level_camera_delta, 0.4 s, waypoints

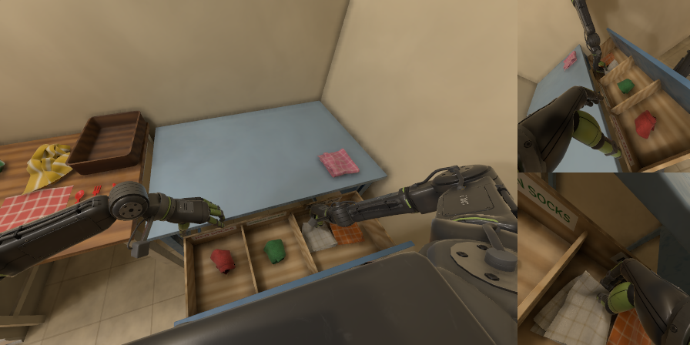R 253 773 310, 5 98 -20, -26 21 94, 1, tips 14 38 123, 21 53 125, 4 55 126, -13 55 122, -29 59 110. L -169 529 197, -1 100 -1, -96 -1 -28, 96, tips 15 11 123, 21 -104 125, 4 -104 125, -13 -105 122, -28 -103 103. Base. Head -15 52. Camera 1433, 0 79 61, 100 0 0

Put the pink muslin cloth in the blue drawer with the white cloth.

R500500500499500500536t501483501i500520500m500517499r500517500l501515499 L500500500500500499499t500500500i501500500m500500500r500500500l500500500 B500500500 E500500
